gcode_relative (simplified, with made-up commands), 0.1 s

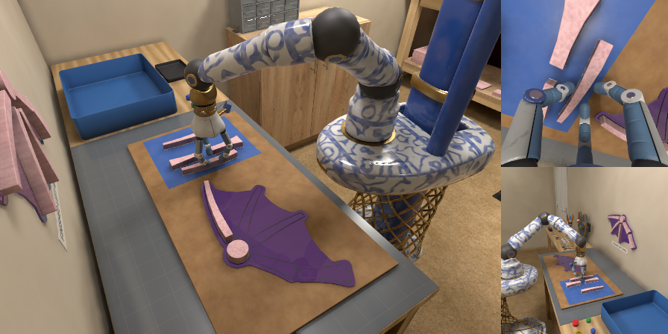R 537 -51 45, -1 0 -100, -17 99 0, 34, tips 0 -25 147, 22 13 147, -21 13 146. Camera 631 689 624, -20 -73 -65, -95 30 -4

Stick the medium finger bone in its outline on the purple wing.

G91 G1 X0.1 Y-0.4 Z-3.1 A0.0 B-0.2 C0.0 S34.4
